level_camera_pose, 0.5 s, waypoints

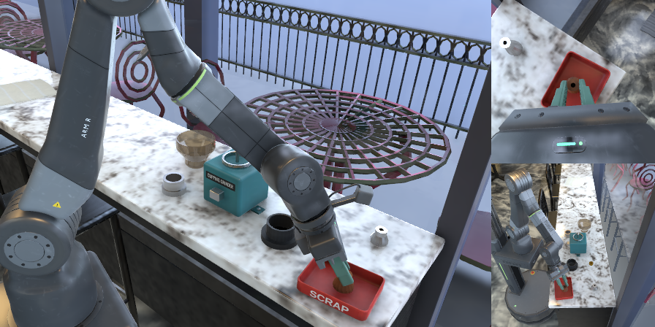R 196 536 578, 49 87 0, -1 0 -100, 23. Camera 574, 2 49 87, 100 -4 0
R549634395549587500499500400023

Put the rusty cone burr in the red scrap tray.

R549634394549587500499500400046
